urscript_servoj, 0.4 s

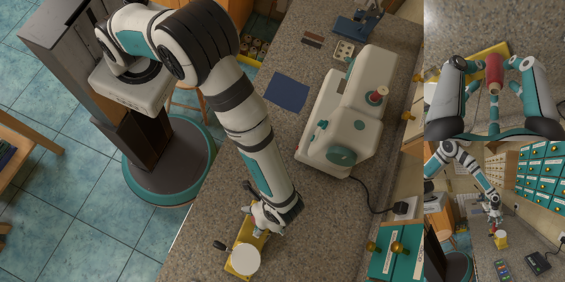R joints 22 44 100 0 36 -35, 570 -202 120, 0 0 -100, 97 23 0, 62, tips 0 -39 146, 38 -12 147, 23 32 147, -23 32 147, -37 -12 147. Torso joints 881. Camera 452 -337 1013, -14 30 -94, 90 43 0
servoj([0.3777, 0.7676, 1.7374, -0.0030, 0.6303, -0.6073])
rq_move(154)
set_thumb([0.000, -0.039, 0.146])
set_index([0.038, -0.012, 0.147])
set_middle([0.023, 0.032, 0.147])
set_ring([-0.023, 0.032, 0.147])
set_little([-0.037, -0.012, 0.147])
set_torso([0.881])

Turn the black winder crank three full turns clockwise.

servoj([0.3992, 0.5434, 1.9408, 0.0034, 0.4988, -0.6498])
rq_move(153)
set_ring([-0.024, 0.032, 0.147])
set_little([-0.038, -0.013, 0.147])
